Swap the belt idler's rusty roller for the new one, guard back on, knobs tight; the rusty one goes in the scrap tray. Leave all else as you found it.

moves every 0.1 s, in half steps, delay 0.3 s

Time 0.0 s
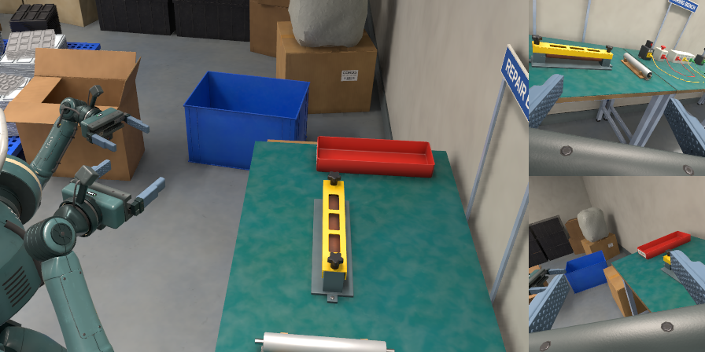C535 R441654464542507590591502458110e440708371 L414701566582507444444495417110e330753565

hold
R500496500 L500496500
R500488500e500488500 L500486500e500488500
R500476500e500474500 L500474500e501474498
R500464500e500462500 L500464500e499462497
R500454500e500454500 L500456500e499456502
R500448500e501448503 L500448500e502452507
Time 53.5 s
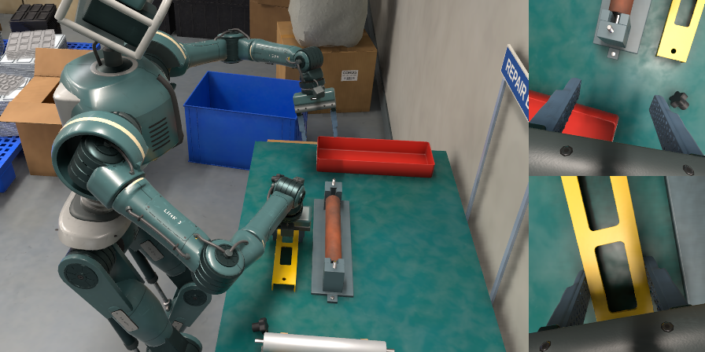C535 R517753530503594533600500491056e479697446 L539713587517594470402520506075e475675654

hold
hold
R499494497
R500470489500502500500
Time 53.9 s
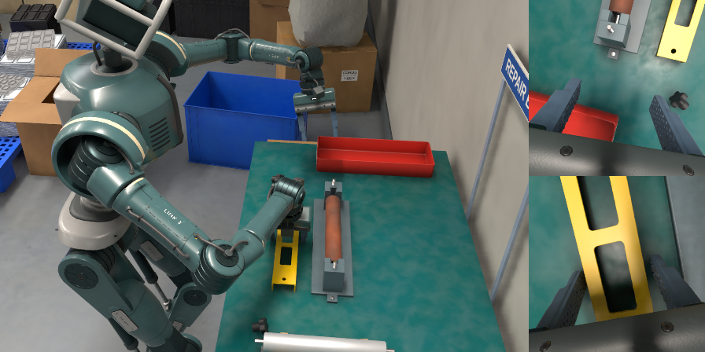C535 R517754530503594533600500491078e479697446 L539713587517594470402520506075e475675654

R499442478500506500500
R500420470500516500500
R499414461500526500497
R501430449500532500500
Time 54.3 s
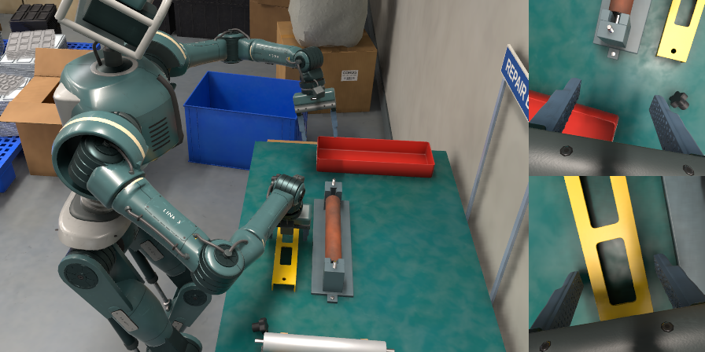C535 R516747528504594533599500489078e479694443 L539713587517594470402520506075e475675654

R500454441500534500500
R500474434499536502500
R502486429499538502500
R500492428500536500500
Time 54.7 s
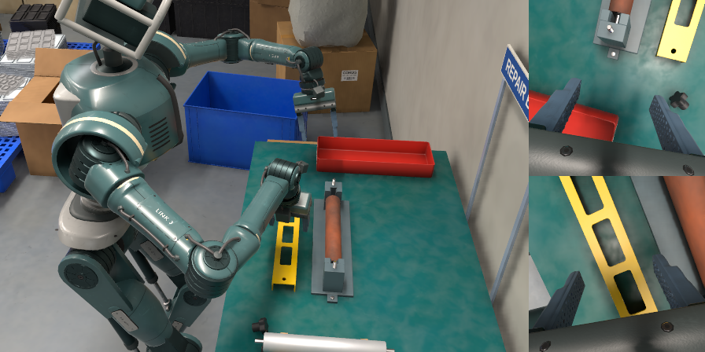C535 R516732517511594532594500467075e475688433 L539713587517594470402520506075e475675654

R500490428500536500500
R501490426500536500500
R500490428498536499500
R500492428498536499500
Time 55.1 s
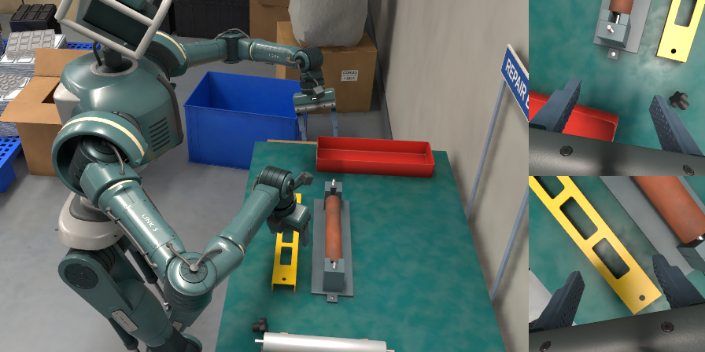C535 R516729502519594528581500442075e466685423 L539713587517594470402520506075e475675654

R501490426500538500500 L500502494
R499490425499538502500 L502506469499500502500
R499490425499536502500 L505510438497502503500
R501492426500536500500 L506516411497502503500
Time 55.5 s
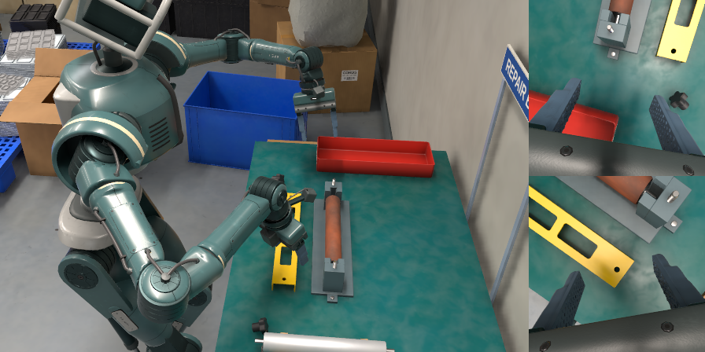C535 R517727486527594521562500422075e456681415 L539713587517594470402520506075e475675654

R498492427500536500500 L506518398495502502500
R499490425500536500500 L507518390494502504500
R499490425500536500500 L508518393494502504500
R499490425498538499500 L508520393495502502500
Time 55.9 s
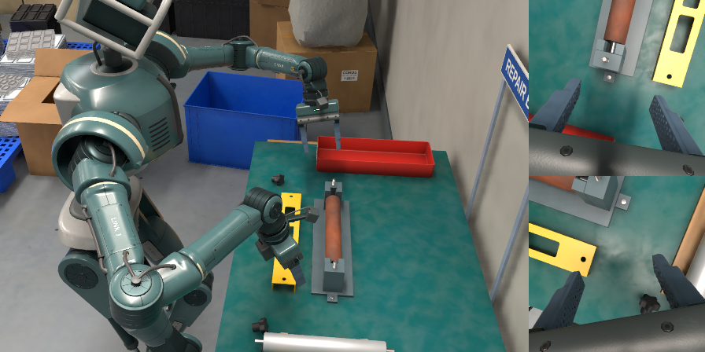C535 R516725469531594513538500408075e446677409 L540716569515593467402518507075e485679644

R498490427498536499500 L506522394495504502500
R499490432500534500500 L507526403493504502500
R499492436500532500500 L507534413495502502500
R499494449500526500500 L505540443497500501500
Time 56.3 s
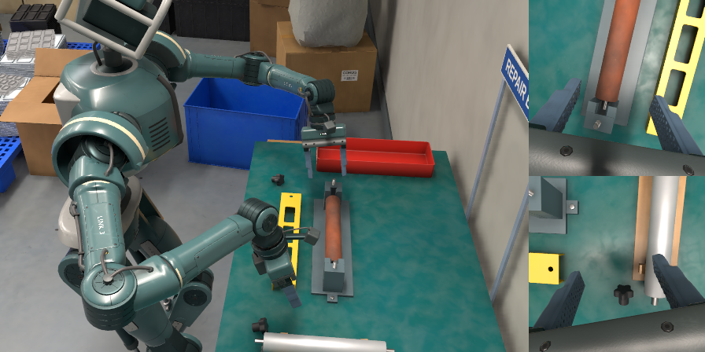C535 R516723453533594504512500401075e438673405 L542721546511592464401515508075e495683627

R498496463500518500500 L504538472
R500496483 L501524490
hold
hold
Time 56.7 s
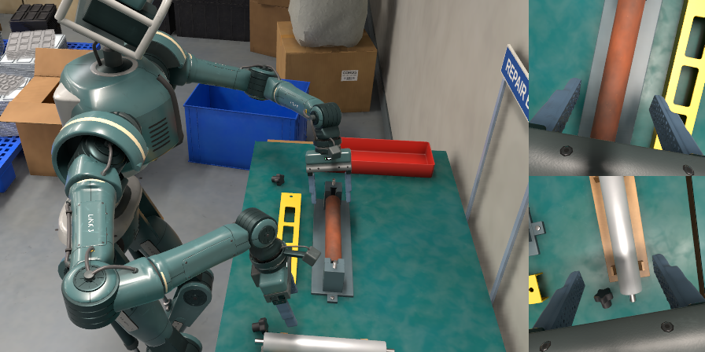C535 R516721442534594498492501400075e433670404 L543729533509592461401514509075e498687617

R500500500
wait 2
R515520499
R530544498
R544564496499500502500
